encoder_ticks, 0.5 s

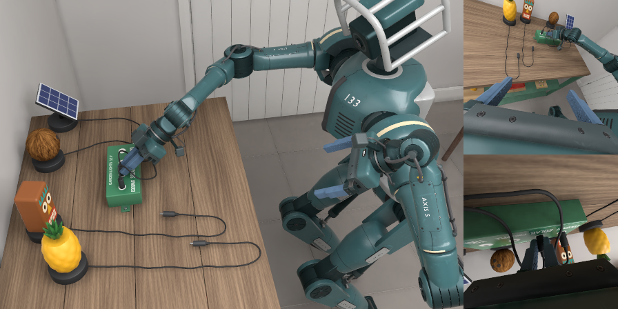R joints 88 9 -89 61 -130 48 -130, 719 20 905, 77 25 -59, -29 96 2, 13. L joints 6 71 66 140 120 -99 -144, 260 292 1092, 66 -44 -61, -40 -89 21, 110. Torso joints 267. Base. Camera 573 1008 1847, -11 -72 -68, -99 15 -1
3047,2146,1036,2737,574,2591,574,13,2119,2858,2799,3642,3412,923,409,110,267,0,0,2048

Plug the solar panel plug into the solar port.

3053,2143,1039,2732,591,2600,561,0,2120,2860,2800,3642,3414,923,410,110,267,0,0,2048
